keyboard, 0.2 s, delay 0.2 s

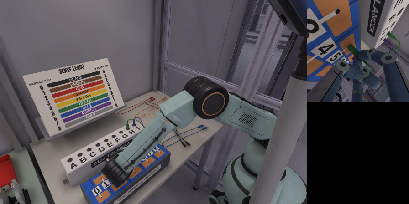R -84 618 513, 6 62 78, 2 -78 62, 15, tips 0 28 100, 8 5 142, -8 5 142. Base. Camera 742, 2 54 84, 100 -3 0

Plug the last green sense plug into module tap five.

> r9 x15 thumb 0 -1 -3
